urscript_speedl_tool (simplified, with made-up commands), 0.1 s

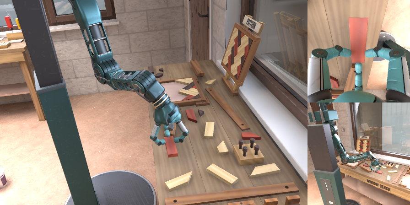R -4 625 835, 0 100 0, -92 0 40, 36, tips 0 -28 137, 23 13 137, -21 12 136. Base. Camera 1479, -5 48 88, 100 10 0

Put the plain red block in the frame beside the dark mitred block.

speedl(in_tool([-0.234, 0.030, -0.088, 0.00, 0.01, -1.13]), a=5)
rq_move(219)
set_thumb([0.000, 0.000, 0.000])
set_index([0.000, 0.000, 0.000])
set_middle([0.000, 0.000, 0.000])
set_base([0.000, 0.000, 0.00])
